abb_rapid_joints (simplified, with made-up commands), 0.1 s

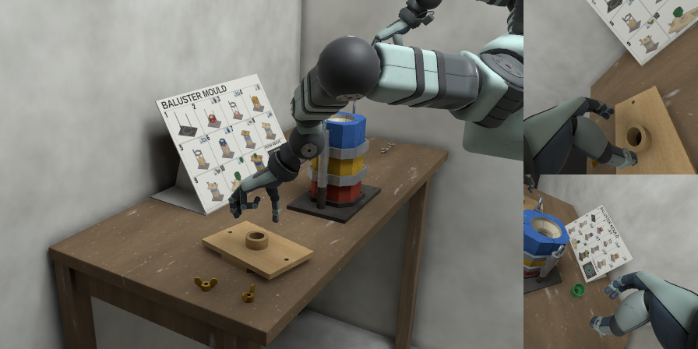R joints 158 70 51 123 68 -13 -55, 433 -285 323, 0 2 -100, 94 35 1, 41, tips 13 12 105, 20 66 106, 5 66 105, -8 34 55. L joints 120 60 38 122 47 38 -23, 468 319 96, 3 1 -100, -96 -29 -4, 67, tips 13 1 105, 20 -79 106, 6 -79 106, -8 -34 55. Torso joints 751. Base. Camera -103 1221 598, 49 -79 -36, -85 -53 0
T_ROB_R: MoveAbsJ [158.0,70.0,51.1,122.7,67.5,-13.1,-55.1], v10, fine, tool0;
T_ROB_R: g_MoveTo 40.7;
T_ROB_R: Set_thumb [12.6,12.5,104.5];
T_ROB_R: Set_index [20.0,65.5,105.6];
T_ROB_R: Set_middle [5.2,65.9,104.9];
T_ROB_R: Set_ring [-8.4,33.7,55.5];
T_ROB_L: MoveAbsJ [119.9,60.5,38.4,122.5,47.2,37.5,-22.7], v10, fine, tool0;
T_ROB_L: g_MoveTo 67.3;
T_ROB_L: Set_thumb [12.8,0.6,104.7];
T_ROB_L: Set_index [19.9,-79.3,105.7];
T_ROB_L: Set_middle [5.8,-79.4,105.6];
T_ROB_L: Set_ring [-8.0,-33.7,55.3];
Set_torso [750.8];
Set_base [0.0,0.0,0.0];

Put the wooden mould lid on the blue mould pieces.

T_ROB_R: MoveAbsJ [158.3,70.8,50.5,122.6,68.3,-12.0,-56.1], v80, fine, tool0;
T_ROB_R: Set_thumb [12.5,12.4,104.5];
T_ROB_R: Set_index [20.0,65.4,105.6];
T_ROB_R: Set_ring [-8.4,33.7,55.6];
T_ROB_L: MoveAbsJ [118.9,60.4,38.1,122.1,45.8,38.2,-23.6], v40, fine, tool0;
T_ROB_L: g_MoveTo 67.4;
T_ROB_L: Set_thumb [12.9,0.5,104.7];
T_ROB_L: Set_index [19.9,-79.5,105.7];
T_ROB_L: Set_middle [5.7,-79.6,105.6];
T_ROB_L: Set_ring [-8.0,-33.7,55.4];
Set_base [0.0,-0.1,0.0];
